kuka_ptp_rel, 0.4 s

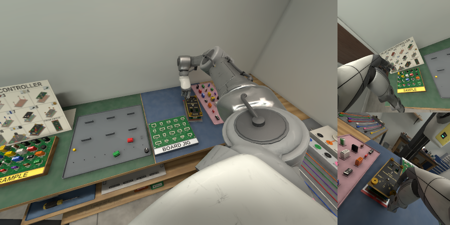R joints 68 60 -120 31 -35 98 5, 552 -565 58, 0 0 -100, -83 56 0, 5, tips 17 36 121, 19 66 123, 7 49 67, -11 47 60. L joints 51 74 -16 127 73 -99 54, 579 345 417, 0 0 -100, -100 0 0, 104, tips 9 10 133, 25 -112 135, 6 -113 135, -11 -113 131. Torso joints 826. Base. Head -39 48. Camera 117 -49 642, 51 -42 -75, -63 -77 0

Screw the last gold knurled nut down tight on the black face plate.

R: PTP_REL {A1 -5.21, A2 12.05, A3 7.43, A4 15.85, A5 17.17, A6 -19.99, A7 35.89}
R: GRIP(0.0)
R: SET_thumb({thumb_x 0.2, thumb_y 0.5, thumb_z 0.2})
R: SET_index({index_x 0.6, index_y -1.0, index_z -0.1})
L: PTP_REL {A1 -0.08, A2 -0.01, A3 0.00, A4 0.03, A5 -0.05, A6 0.05, A7 0.00}
SET_base({forward 0.0, left 0.1, turn_left 0.05})
